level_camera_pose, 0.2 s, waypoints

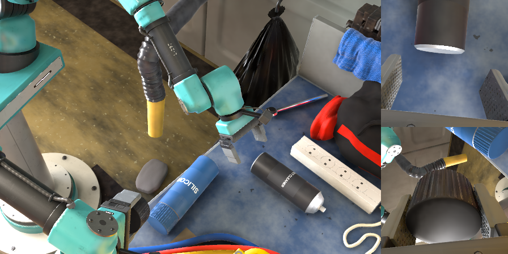R -114 757 394, 32 51 80, -9 86 -51, 66. L 162 891 657, 41 81 -41, -73 2 -68, 94. Camera 1762, 1 78 63, 100 -1 0
R471689348532551580491586449066 L541723414541581459427502432094

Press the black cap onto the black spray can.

R471689348531551580491586449056 L539724415540582460429501430094
